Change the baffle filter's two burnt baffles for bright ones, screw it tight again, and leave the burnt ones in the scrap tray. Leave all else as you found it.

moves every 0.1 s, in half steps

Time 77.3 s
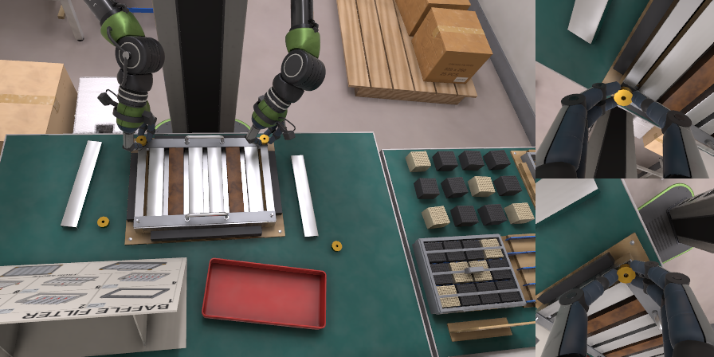C562 R448705376500600501527499596014t500484645i512516646m488514646e401612449 L525705384501600502421502438014t500517644i512486646m488485646e534611470

R500498500496422498500t500501500i500499500m500499500 L500498502496422502500t500499500i500501500m500501500
R500498500496448498500t500499500i500501500m500501500 L498498500496448502500t500501500i500499500m500499500
Rt500497500i500503500m500503500 L498498500t500502500i500497500m500497500
Rt500497500i500504500m500504500 Lt500503500i500496500m500496500
Rt500493500i500507500m500508500 Lt500507500i500491500m500492500
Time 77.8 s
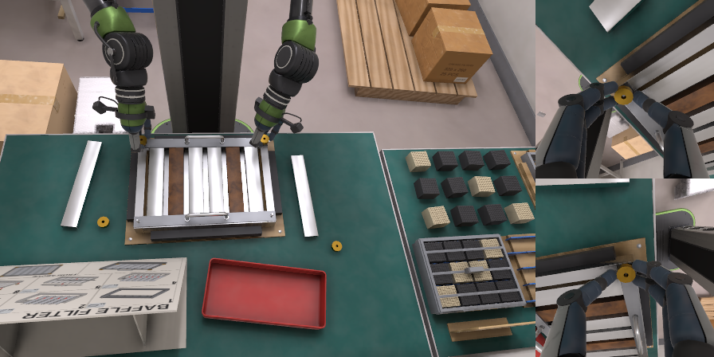C562 R448705377500600500498500600022t500480645i512520647m488518646e401610455 L525705385500600501443501418022t500520645i512482647m488481647e539609474

R498500500500498500500t500491500i500509500m500512500 Lt500510500i500488499m500491500
Rt500493500i500507500m500509500 Lt500507500
Ri500504500m500505500 Li500495500
Li500499501
R502500500500504500500 L502500500500504500500
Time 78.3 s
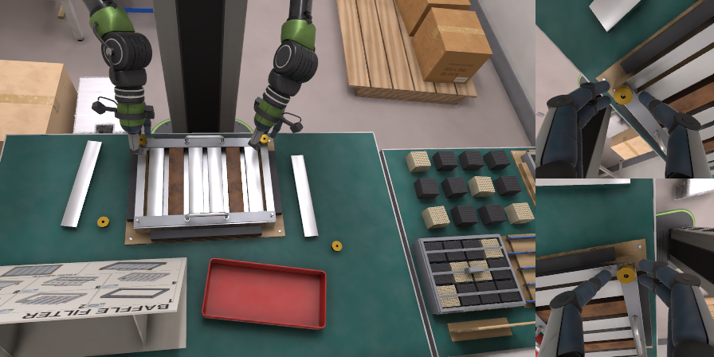C562 R448705377500600500498500600038t500472646i512527647m488527646e401609455 L525705384500600501443500418039t500528645i512472647m488473647e539609475

R500498502500528500500 L502498502500528498500i500501500
R500494502500560500500 L500496502500560498500
R498494500500596500500 L498494500500596500500
R498494498500622500500 L498494500500622502500
R500496498500638502500 L498494498500636502500
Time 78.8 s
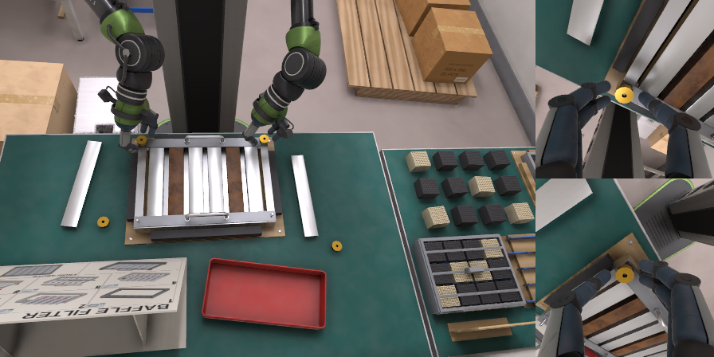C562 R448704377501600500550499587038t500472646i512527647m488527646e400611449 L525704385502600500409502459038t500528645i512473647m488473647e534611471

R500496498500644502500 L498496500500642502500
R500496500502646502500 L500498502502644502500
R500498502502646502500 L502498502502646502500
R500498504504646502500 L502498504504646502500
R500500504504644502500 L502498502504646500500
